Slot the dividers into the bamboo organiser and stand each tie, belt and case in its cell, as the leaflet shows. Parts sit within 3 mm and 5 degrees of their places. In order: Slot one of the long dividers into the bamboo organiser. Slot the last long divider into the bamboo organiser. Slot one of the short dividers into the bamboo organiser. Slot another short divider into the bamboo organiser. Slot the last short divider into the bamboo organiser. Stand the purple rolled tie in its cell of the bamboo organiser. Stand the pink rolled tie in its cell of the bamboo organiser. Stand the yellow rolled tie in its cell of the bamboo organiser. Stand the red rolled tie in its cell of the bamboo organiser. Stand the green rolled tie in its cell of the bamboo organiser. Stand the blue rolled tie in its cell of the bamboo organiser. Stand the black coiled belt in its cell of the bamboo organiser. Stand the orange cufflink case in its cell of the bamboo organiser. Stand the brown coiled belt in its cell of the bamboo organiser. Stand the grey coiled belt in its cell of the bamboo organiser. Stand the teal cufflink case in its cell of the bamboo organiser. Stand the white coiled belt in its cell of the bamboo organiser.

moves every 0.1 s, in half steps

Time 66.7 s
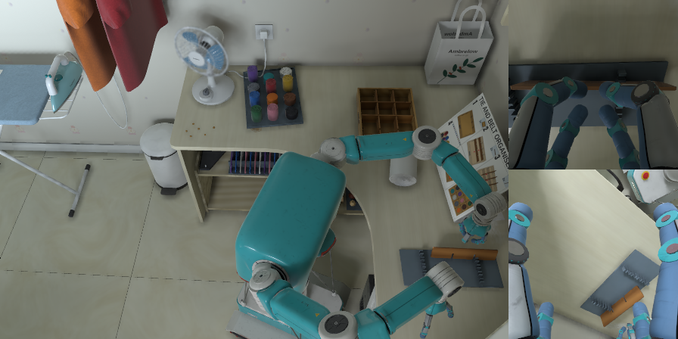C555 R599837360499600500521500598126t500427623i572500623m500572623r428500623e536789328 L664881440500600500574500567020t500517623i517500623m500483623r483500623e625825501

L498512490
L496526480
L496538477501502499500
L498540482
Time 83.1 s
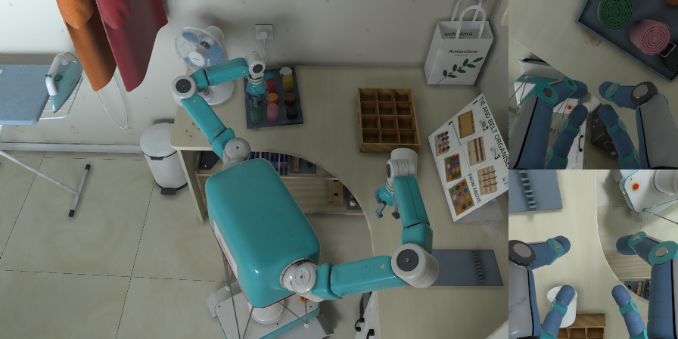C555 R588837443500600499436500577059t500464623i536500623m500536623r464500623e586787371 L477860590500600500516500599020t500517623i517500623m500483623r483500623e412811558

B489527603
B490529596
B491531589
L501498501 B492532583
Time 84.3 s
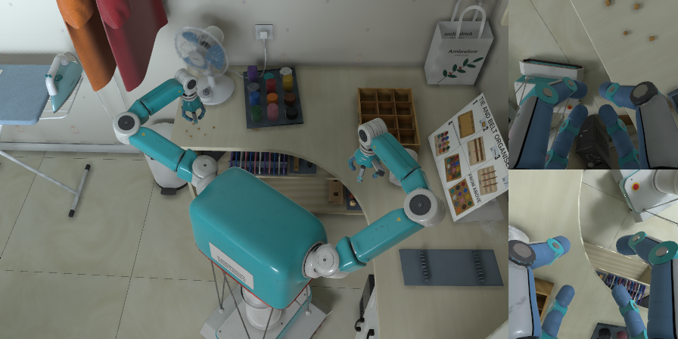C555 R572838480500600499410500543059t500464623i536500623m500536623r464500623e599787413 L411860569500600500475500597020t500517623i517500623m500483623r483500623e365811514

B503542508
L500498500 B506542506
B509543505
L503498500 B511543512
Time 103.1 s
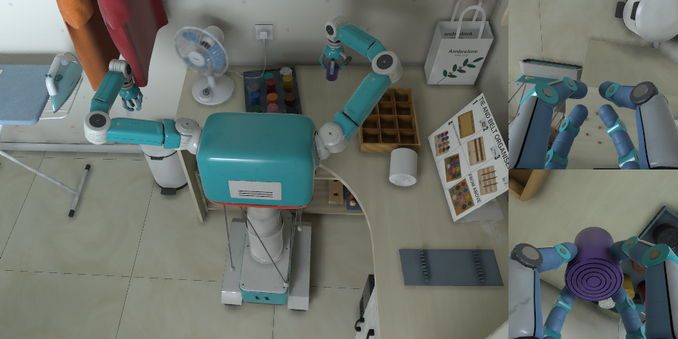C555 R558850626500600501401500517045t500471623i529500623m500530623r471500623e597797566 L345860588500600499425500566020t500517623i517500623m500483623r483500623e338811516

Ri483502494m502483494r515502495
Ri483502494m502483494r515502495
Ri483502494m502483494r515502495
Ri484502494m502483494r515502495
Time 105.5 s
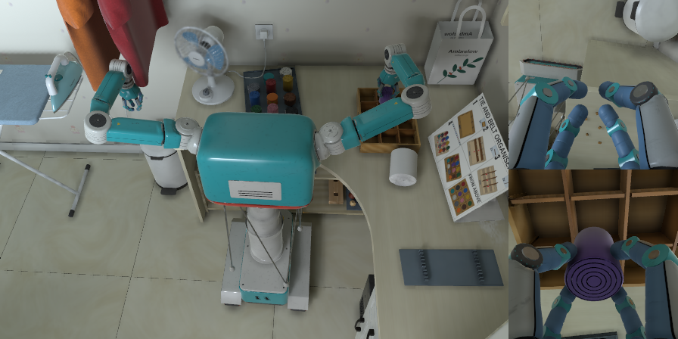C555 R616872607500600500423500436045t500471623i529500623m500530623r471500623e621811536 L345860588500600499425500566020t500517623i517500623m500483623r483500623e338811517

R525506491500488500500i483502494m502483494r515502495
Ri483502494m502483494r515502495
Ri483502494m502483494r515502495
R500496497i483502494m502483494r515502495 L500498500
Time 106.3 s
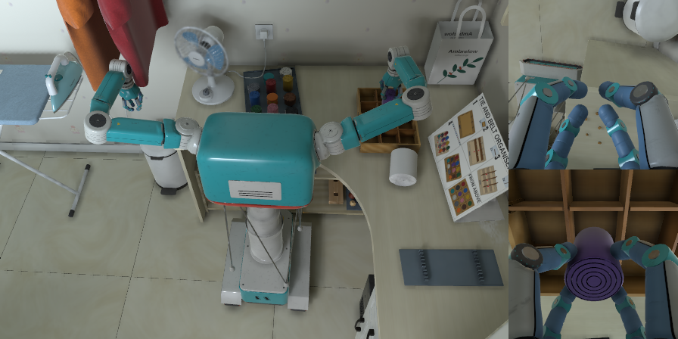C555 R618875606500600500425500433045t500471623i529500623m500530623r471500623e621811535 L345860588500600499425500566020t500517623i517500623m500483623r483500623e338811517

R503554494i483502494m502483494r515502495
R501560496i483502494m502483494r515502495
R500558497499500501500i483502494m502483494r515502495
R499554499i483502494m502483494r515502495
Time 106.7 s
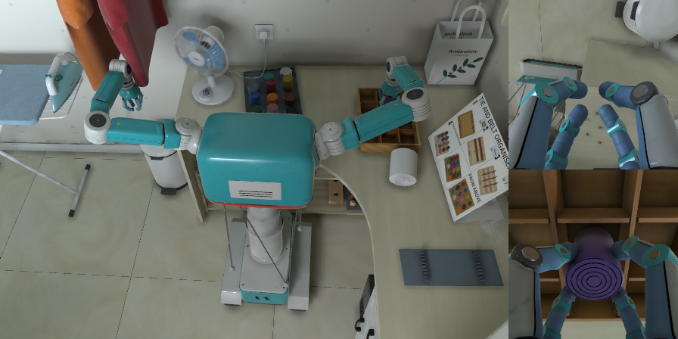C555 R618888605500600499425499434045t500471623i529500623m500530623r471500623e622814536 L345860588500600499425500566020t500517623i517500623m500483623r483500623e338811517

R499542499i483502494m502483494r515502495
R500526497i483502494m502483494r515502495
R500512497i483502494m502483494r515502495
Ri483502494m502483494r515502495
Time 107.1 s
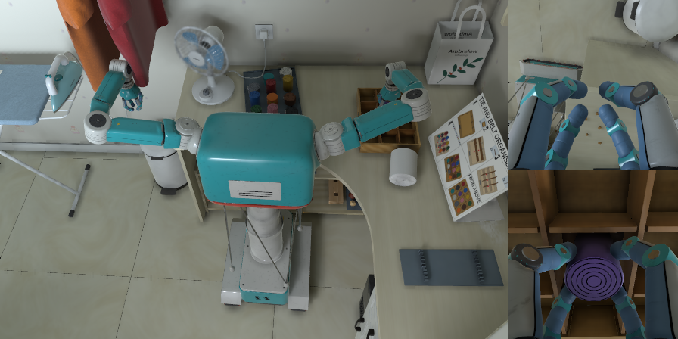C555 R618893605499600499425499434045t500471623i529500623m500530623r471500623e622816537 L345860588500600499425500566020t500517623i517500623m500483623r483500623e338811517

Ri483502494m502483494r515502495
R500498500i483502494m502483494r515502495
Rt500509497i484502494m502485494r513502495
Rt500504499i493501498m501493498r506501498
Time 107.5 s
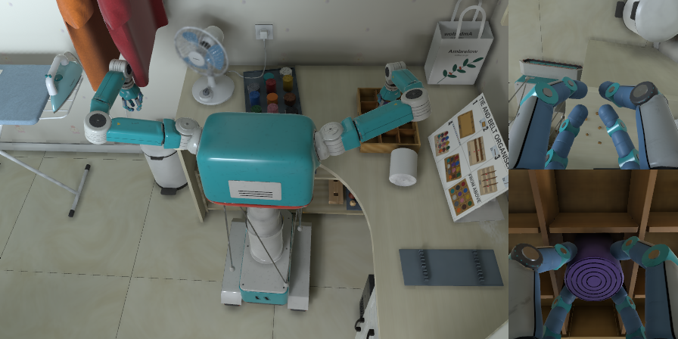C555 R618893605499600499425499434045t500471623i529500623m500530623r471500623e622816538 L345860588500600499425500566020t500517623i517500623m500483623r483500623e338811517

Rt500499500i501500500m500501500r499500500
Rt500498500i502500500m500501500r498500500
Rt500497500i503500500m500503500r497500500
Rt500496500i503500500m500503500r496500500
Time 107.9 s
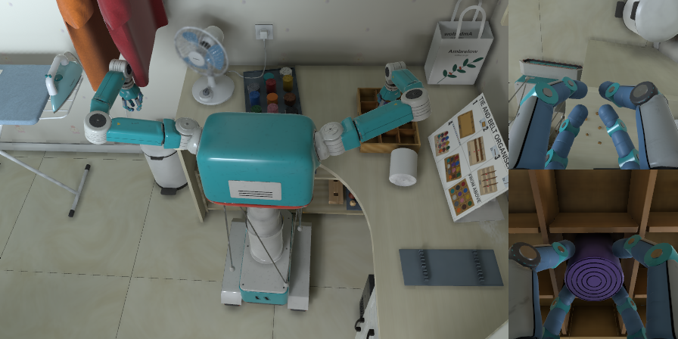C555 R618893605499600499425499434051t500468623i532500623m500532623r468500623e622816538 L345860588500600499425500566020t500517623i517500623m500483623r483500623e338811517

Rt500495500i505500500m500505500r495500500
Rt500496500
hold
hold
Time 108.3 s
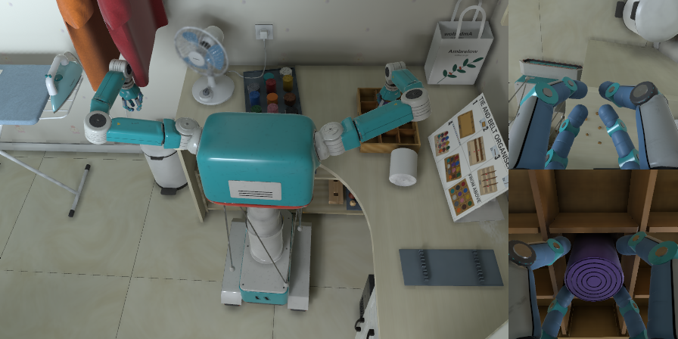C555 R618893605499600499425499434059t500464623i536500623m500536623r464500623e622816538 L345860588500600499425500566020t500517623i517500623m500483623r483500623e338811517

hold
R499480499r499500500
R499456499
R473446500
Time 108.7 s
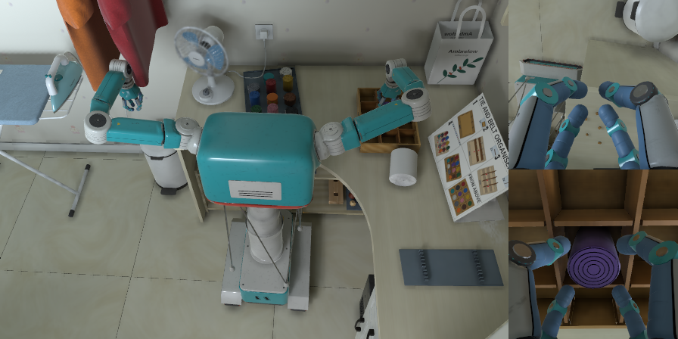C555 R618888605500600499425499434059t500464623i537500623m500537623r463500623e622815537 L345860588500600499425500566020t500517623i517500623m500483623r483500623e338811517

R436452501500498500500
R411466502500496500500e492484512
R398482504e489484520
R393490504501498501500e487490532
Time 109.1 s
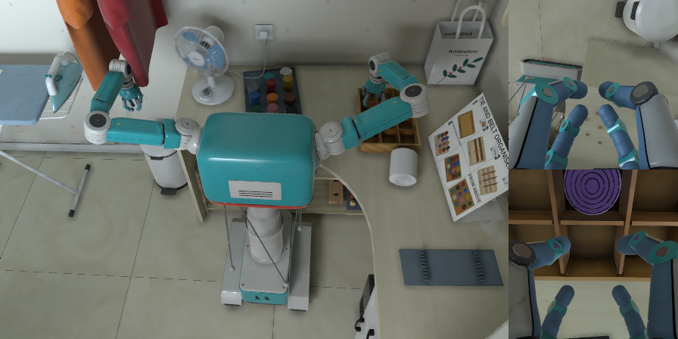C555 R598882606500600499426499433060t500464623i537500623m500537623r463500623e620812539 L345860588500600499425500566020t500517623i517500623m500483623r483500623e338811517

R391494502500496500500e483488539 L500496500
R391494502500496500500
R391494502500496500500
R391494502
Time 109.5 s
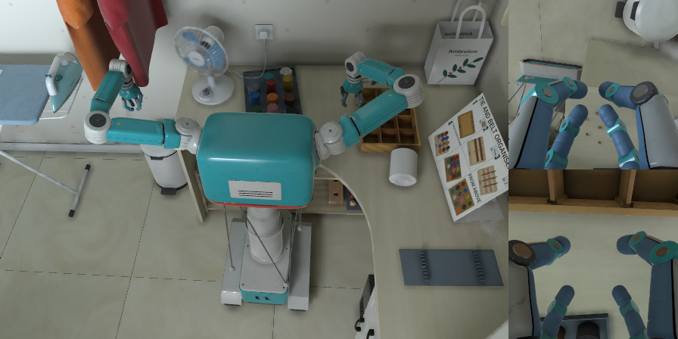C555 R575881607500600499428500430060t500464623i537500623m500537623r463500623e616810548 L345860588500600499425500566020t500517623i517500623m500483623r483500623e338811517

R391496502501496501500
R391494502
R392494501499496501500e451488564
R392494501499496501500e443484564
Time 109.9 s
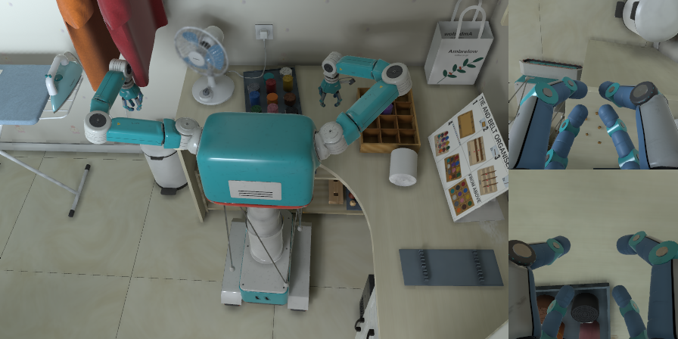C555 R552881607500600499430500429060t500464623i537500623m500537623r463500623e607808562 L345859588500600499425500566020t500517623i517500623m500483623r483500623e338811517

R393494504
R393494504501496501500
R392494501
R392496501500496500500
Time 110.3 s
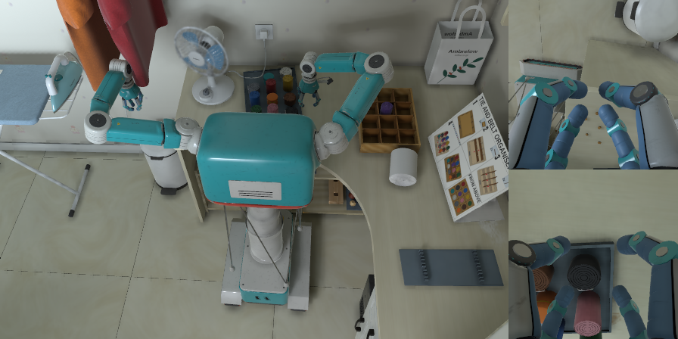C555 R529880608500600500432500427060t500464623i537500623m500537623r463500623e593806575 L345859588500600499425500566020t500517623i517500623m500483623r483500623e338811517

R391494502500496500500
R392494501
R392494501501496501500
R395500501e406498533
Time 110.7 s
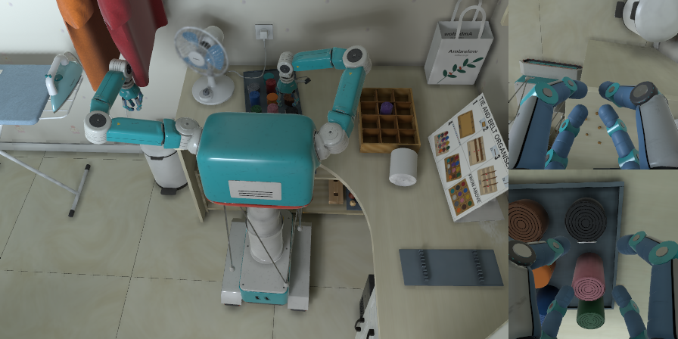C555 R506880609500600500434500425060t500464623i537500623m500537623r463500623e574806585 L345859588500600499425500566020t500517623i517500623m500483623r483500623e338811517

R397506502500496500500
R419514501
R450522500
R479518499
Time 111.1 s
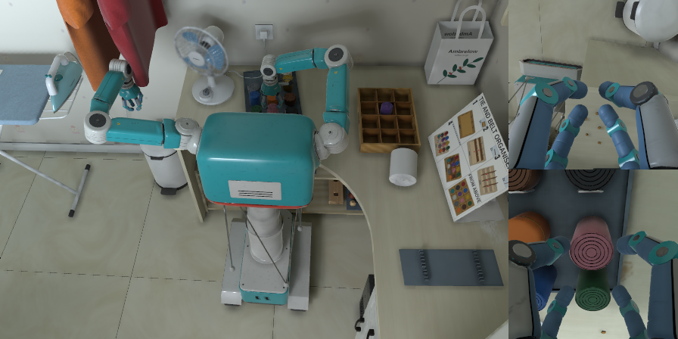C555 R491884609501600500435500424060t500464623i537500623m500537623r463500623e557808590 L345860588500600499425500566020t500517623i517500623m500483623r483500623e338811517

hold
hold
hold
hold
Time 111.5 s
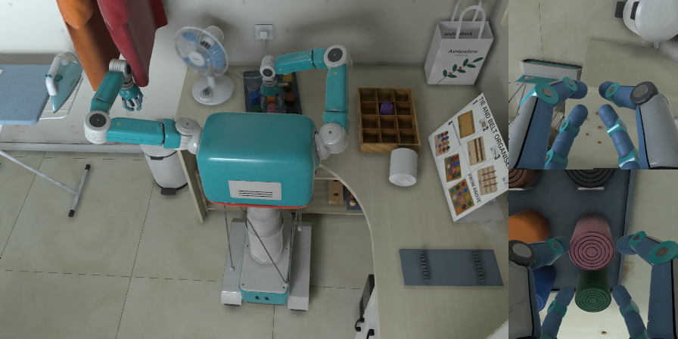C555 R491884609500600500435500424060t500464623i537500623m500537623r463500623e557809590 L345860588500600499425500566020t500517623i517500623m500483623r483500623e338811517

hold
R504520501
R506540503
R506546503
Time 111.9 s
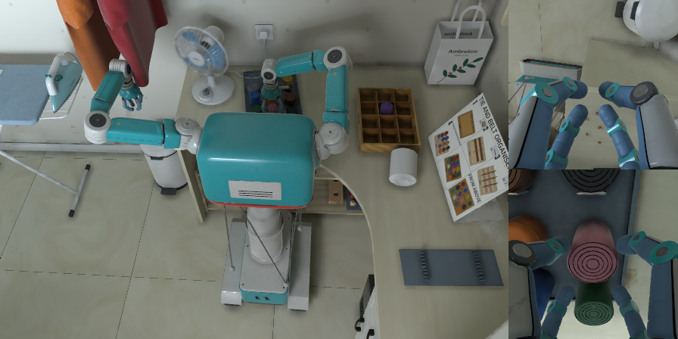C555 R491888609500600500435500424060t500464623i537500623m500537623r463500623e557812591 L345860588500600499425500566020t500517623i517500623m500483623r483500623e338811517

R503536500
R501520499
hold
hold
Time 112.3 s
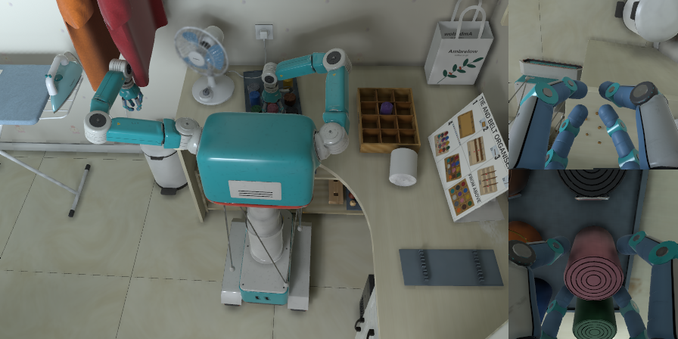C555 R492894610500600500435500424060t500464623i537500623m500537623r463500623e557814592 L345860588500600499425500566020t500517623i517500623m500483623r483500623e338811517

hold
Rt500505500i495500500m500496500r504500500
hold
Rt500505500i495500500m500496500r504500500
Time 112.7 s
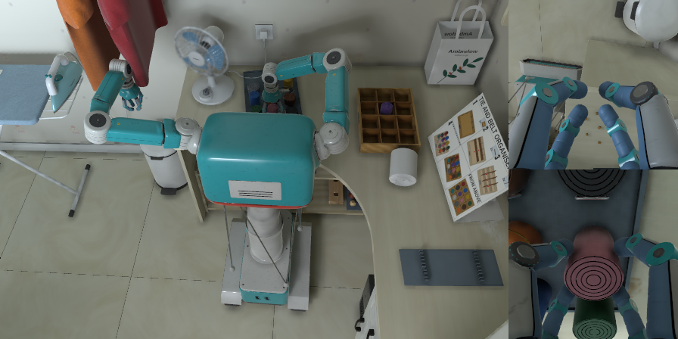C555 R492894610500600500435500424052t500468623i533500623m500534623r466500623e557814592 L345860588500600499425500566020t500517623i517500623m500483623r483500623e338811517

R499498499t500505500i495500500m500496500r504500500
Rt500505500i495500500m500496500r504500500
Rt500501500i495500500m500496500r504500500
Ri501500500m500500501r504500501
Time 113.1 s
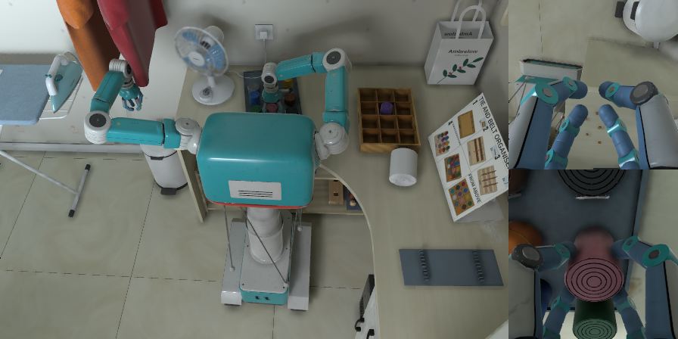C555 R492894610500600500435500424047t500471624i530500623m500531623r470500623e556814592 L345860588500600499425500566020t500517623i517500623m500483623r483500623e338811517

Rm500501500r501500500
Rt500507498i492500498m500494498r505500498
Rt500511497i484500495m500487496r511500496
Rt500514495i481500493m500482494r516500494
hold
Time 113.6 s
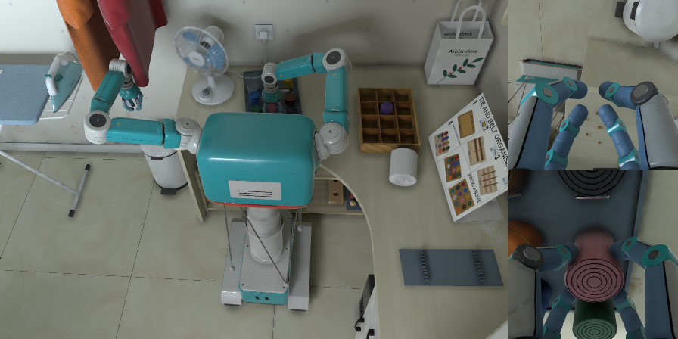C555 R492894610500600500435500424044t500472623i529500623m500530623r472500622e556814592 L345860588500600499425500566020t500517623i517500623m500483623r483500623e338811517

R501482499i483500494
R503458497
R518436495
R546428491
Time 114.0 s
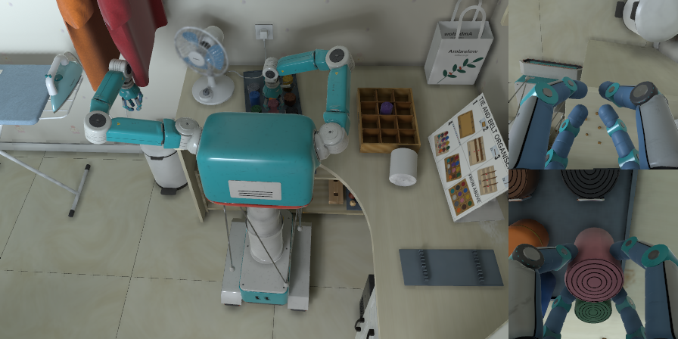C555 R494885609500600500435500424044t500472623i529500623m500530623r472500622e559810590 L345860588500600499425500566020t500517623i517500623m500483623r483500623e338811517

R574438485500502500500
R594462481500504500500
R603480478500504500500
R605488478
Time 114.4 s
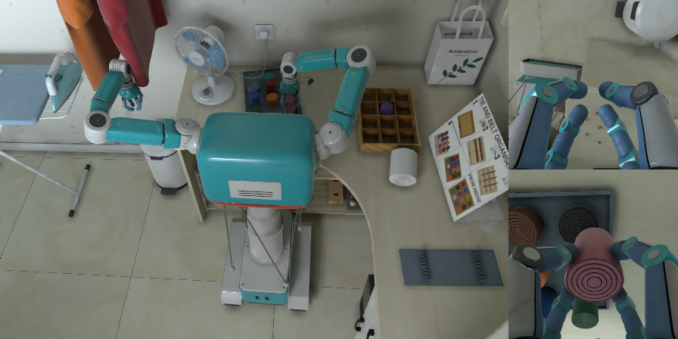C555 R514877605500600500433500426044t500472623i529500623m500530623r472500622e577804583 L345860589500600499425500566020t500517623i517500623m500483623r483500623e338811517

R605490478500502500500
R607492479500504500500
R605492481499504499500e581494433
R604492479499504499500
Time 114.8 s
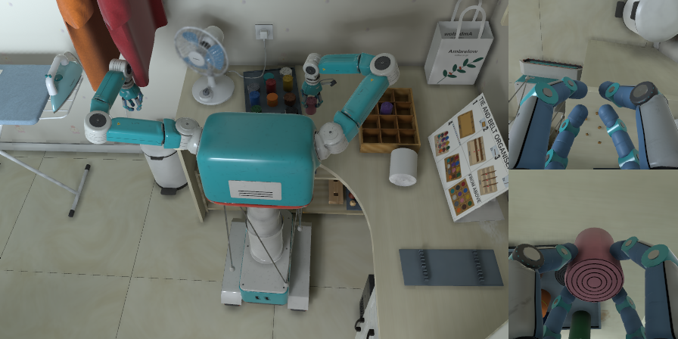C555 R537876601500600500431500427044t500472623i529500623m500530623r472500622e597804570 L345860588500600499425500566020t500517623i517500623m500483623r483500623e338811517

R604490479
R607492479501504499500
R607492479
R605492478500504500500
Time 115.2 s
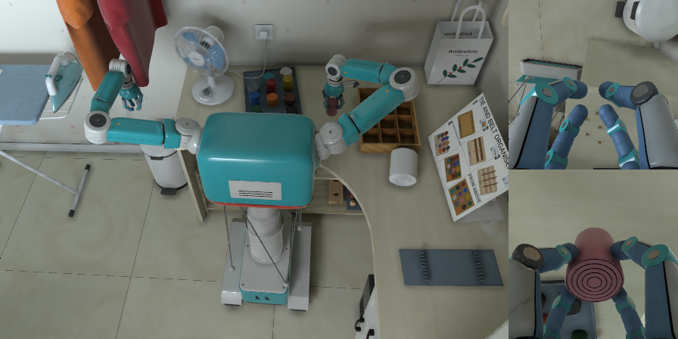C555 R560875597500600501430500429044t500472623i529500623m500530623r472500622e612806553 L345860588500600499425500566020t500517623i517500623m500483623r483500623e338811517

R604492479499504499500
R604492479499504499500
R605490478
R605490478501504499500
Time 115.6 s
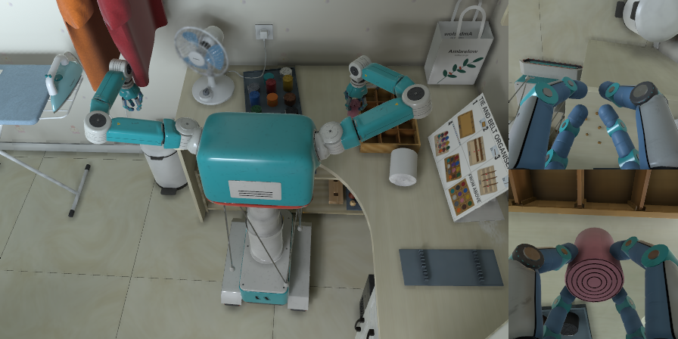C555 R582874592500600500428500431044t500472623i529500623m500530623r472500622e621809534 L345860588500600499425500566020t500517623i517500623m500483623r483500623e338811517

R605492478
R605492481500504500500
R604492479
R604492479499504499500
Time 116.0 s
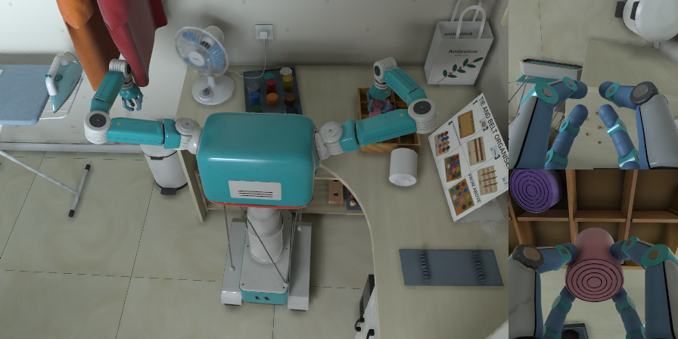C555 R605873588499600500426499433044t500472623i529500623m500530623r472500622e624812520 L345860588500600499425500566020t500517623i517500623m500483623r483500623e338811517

R588492481
R563494488
R537496493501500499500
R515496495
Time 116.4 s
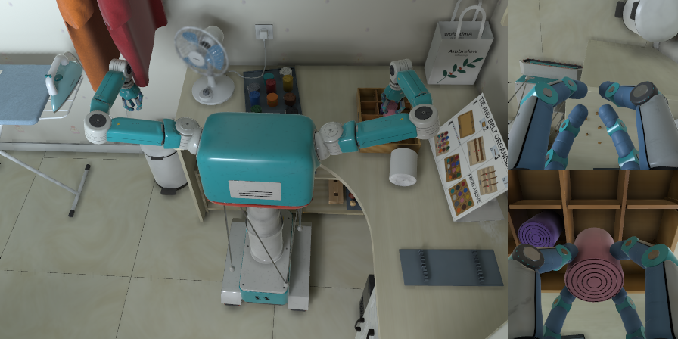C555 R617872585500600500425500434044t500472623i529500623m500530623r472500622e624812514 L345860588500600499425500566020t500517623i517500623m500483623r483500623e338811517

hold
hold
hold
hold
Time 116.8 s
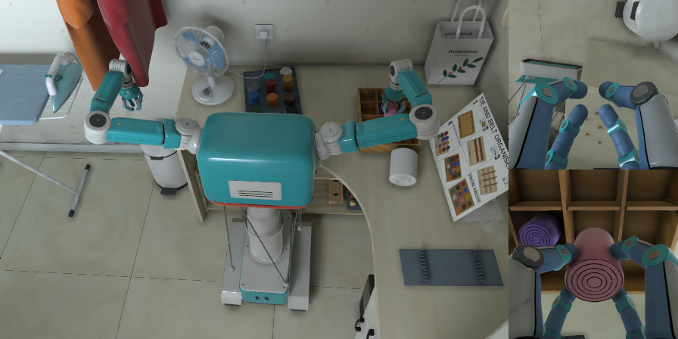C555 R617872585500600500425500434044t500472623i529500623m500530623r472500622e624812514 L345860588500600499425500566020t500517623i517500623m500483623r483500623e338811517

R499520501
R500546503t500512496m499484495r516500494
R501562501m499484495
R500564500m499484494
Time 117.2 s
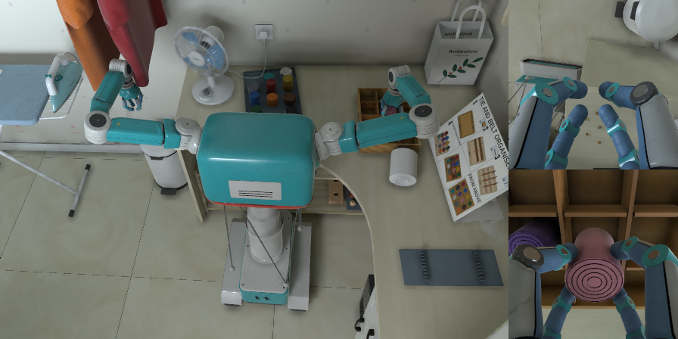C555 R617882586500600500425500434044t500472623i529500623m500530623r472500622e624813515 L345860588500600499425500566020t500517623i517500623m500483623r483500623e338811517

R499560499m499484494
R499552499m499484494
R500538500m499484495
R500524500m499484495
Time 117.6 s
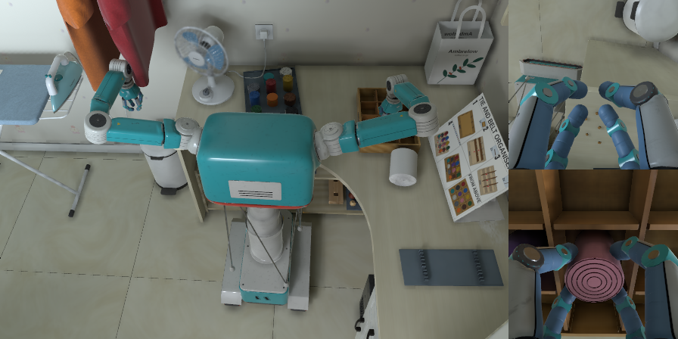C555 R617893586500600500425500434044t500472623i529500623m500530623r472500622e624814518 L345859588500600499425500566020t500517623i517500623m500483623r483500623e338811517

R501510499m499484495
Rm499484495
Rm499484494
Rm499484495
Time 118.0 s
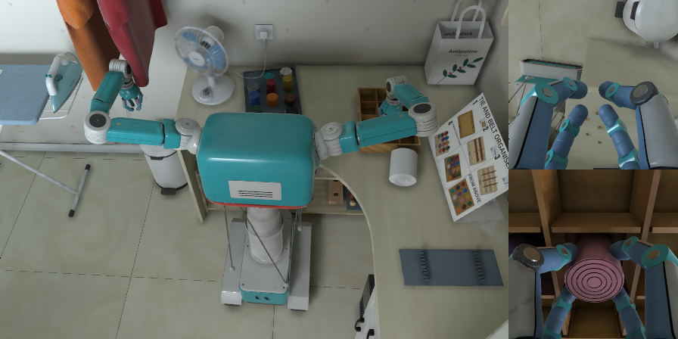C555 R617893586500600500425500434044t500472623i529500623m500530623r472500622e625815519 L345860588500600499425500566020t500517623i517500623m500483623r483500623e338811517

Rt500509497i487500496m499488496r512500496
Rt500503499i496500499m500496499r504500499
Rt500499500i501500500m500501500r499500500
Rt500498500i502500500m500502500r498500500
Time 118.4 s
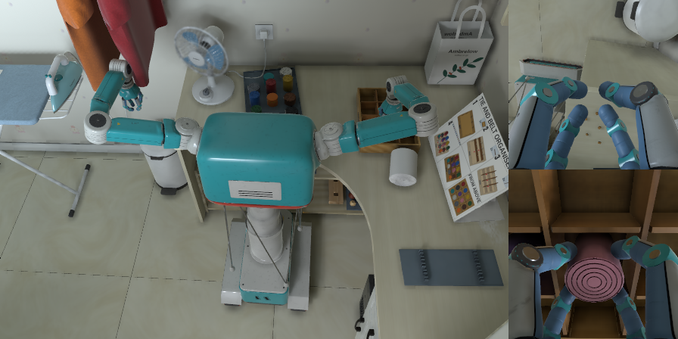C555 R617893586500600500425500434047t500471623i531500623m500531623r470500623e624815519 L345860588500600499425500566020t500517623i517500623m500483623r483500623e338811517

Rt500497500i503500500m500503500r497500500
Rt500496500i504500500m500504500r496500500
Rt500493500i505500500m500506500r494500500
Rt500495500m500503500r496500500
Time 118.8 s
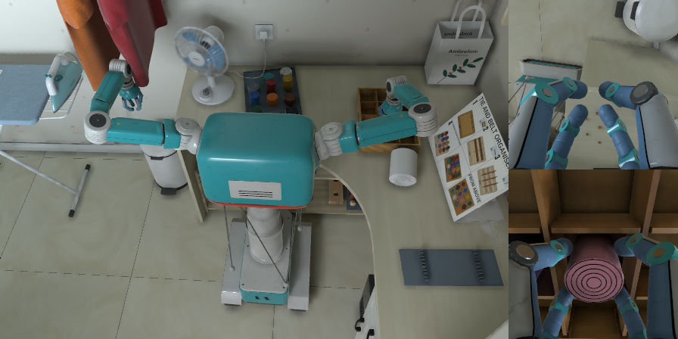C555 R617894586500600500425500434055t500466623i534500623m500535623r466500623e624815519 L345860588500600499425500566020t500517623i517500623m500483623r483500623e338811517

hold
Rr499500500
R499494499
R499474499
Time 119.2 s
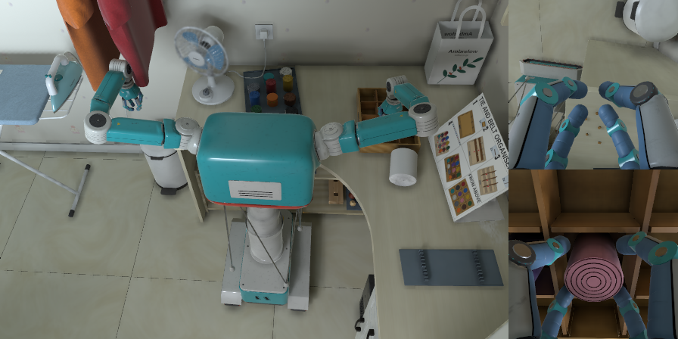C555 R617893586500600500425500434059t500464623i536500623m500536623r464500623e624815518 L345860588500600499425500566020t500517623i517500623m500483623r483500623e338811517

R494452503
R468448520
R439456539499498501500
R420472554
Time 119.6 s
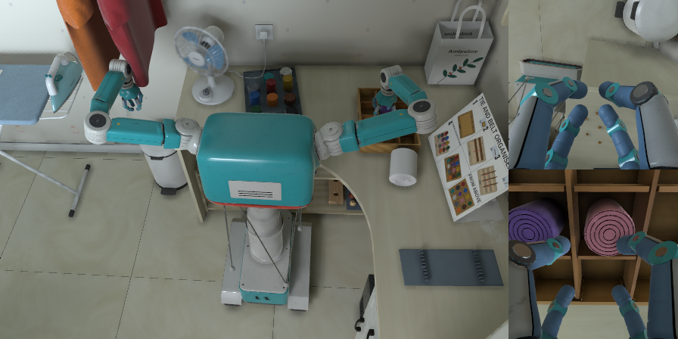C555 R608883591500600500426500433059t500464623i536500623m500536623r464500623e624814521 L345859588500600499425500566020t500517623i517500623m500483623r483500623e338811517

R411486557500496500500
R409492557
R409494557500496500500e478494586
R409496560
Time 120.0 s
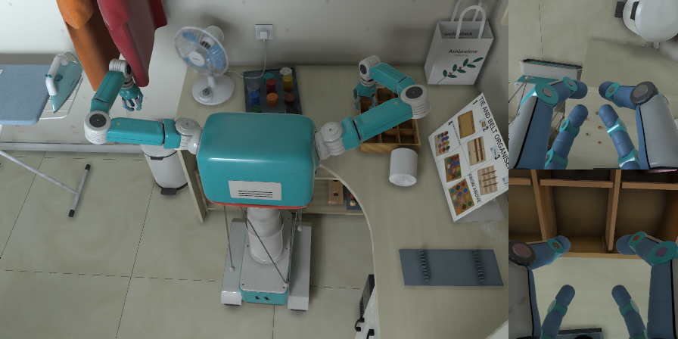C555 R589882604500600499428500431059t500464623i536500623m500536623r464500623e621813539 L345859588500600499425500566020t500517623i517500623m500483623r483500623e338811517

R409494560500496500500
R410494558
R410494556501496501500
R410496556
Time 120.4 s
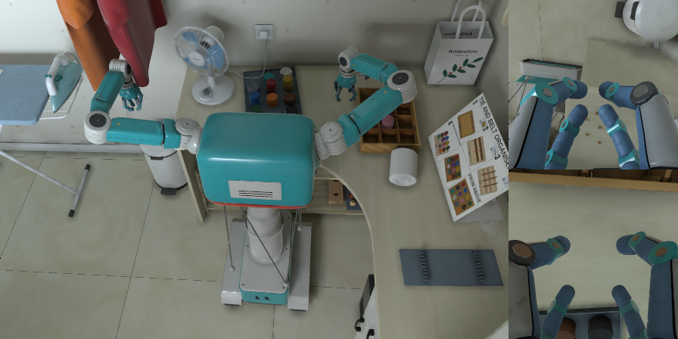C555 R572882615500600499429500429059t500464623i536500623m500536623r464500623e612814557 L345860588500600499425500566020t500517623i517500623m500483623r483500623e338811517

R409494557501496501500
R410494558
R410494558500496500500
R409494557e422500566
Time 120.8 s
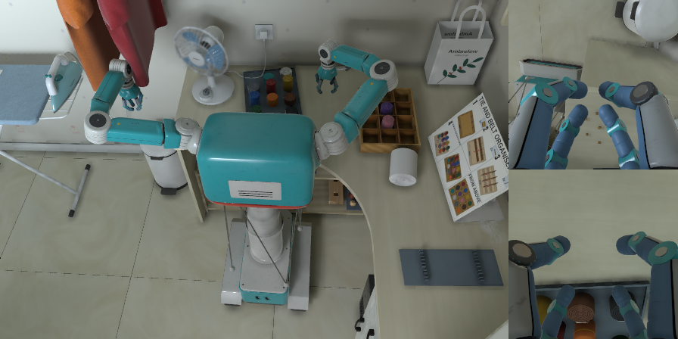C555 R550881629500600499431499427059t500464623i536500623m500536623r464500623e598815574 L345860588500600499425500566020t500517623i517500623m500483623r483500623e338811517

R410494556
R411494557503496500500
R411494557
R409494557501496501500
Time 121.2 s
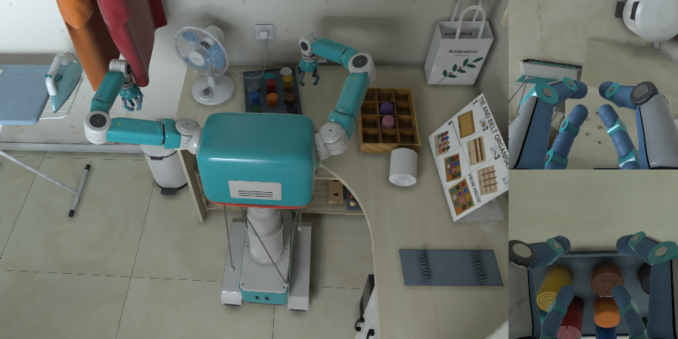C555 R531880642500600500433500426059t500464623i536500623m500536623r464500623e580816586 L345859588500600499425500566020t500517623i517500623m500483623r483500623e338811517

R409496557500496500500
R413502555
R420508551503498500500
R440516537503498500500
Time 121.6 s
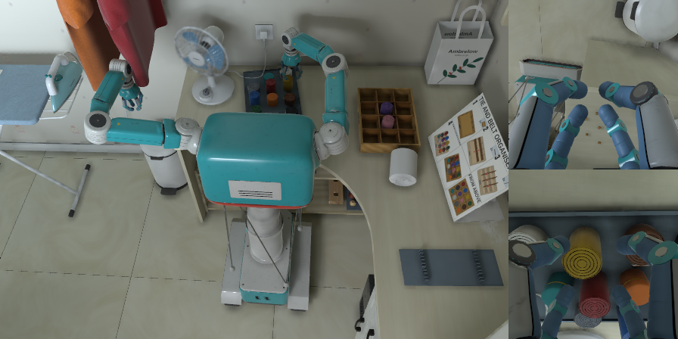C555 R513882653500600500435500424059t500464623i536500623m500536623r464500623e556822593 L345860589500600499425500566020t500517623i517500623m500483623r483500623e338811517

R467522521
R489516509500500500500
hold
hold
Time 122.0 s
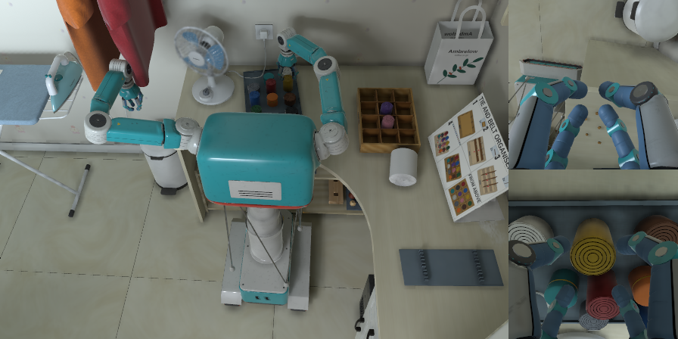C555 R510885655500600500435500424059t500464623i536500623m500536623r464500623e548826594 L345860589500600499425500566020t500517623i517500623m500483623r483500623e338811517

hold
hold
hold
R497518500
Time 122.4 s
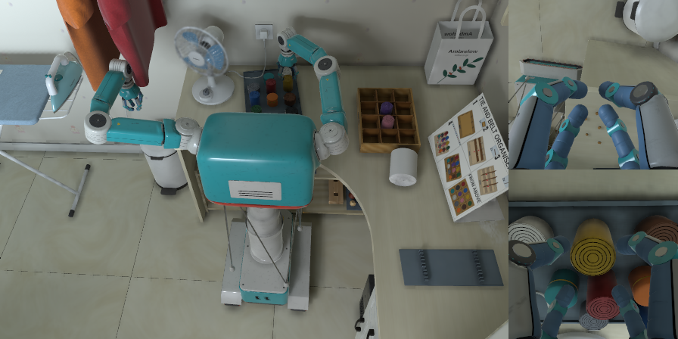C555 R510885655500600500435500424059t500464623i536500623m500536623r464500623e548826594 L345860589500600499425500566020t500517623i517500623m500483623r483500623e338811517

R497538500
R500542500
R500532500
R499518499
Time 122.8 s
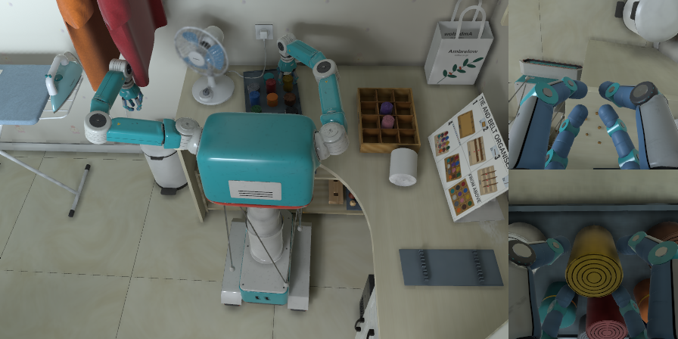C555 R510893656500600500435500424059t500464623i536500623m500536623r464500623e547830595 L345860589500600499425500566020t500517623i517500623m500483623r483500623e338811517

hold
hold
hold
Rt500505500i495500500m500496501r504500501
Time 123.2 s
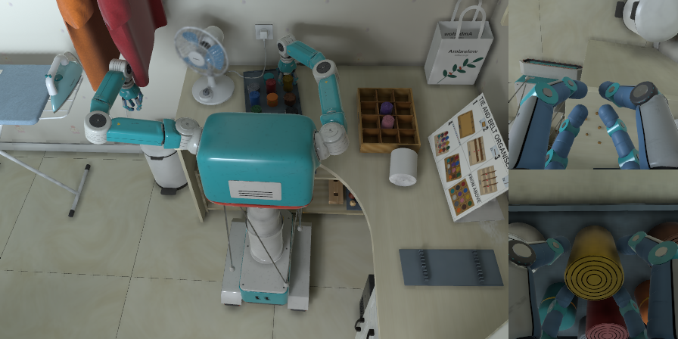C555 R510894656500600500435500424059t500464623i536500623m500536623r464500623e547831595 L345860589500600499425500566020t500517623i517500623m500483623r483500623e338811517

hold
Rt500505500i495500500m500495500r504500500
Rt500505500i495500500m500494500r505500500
Rt500505500i495500500m500494500r506500500
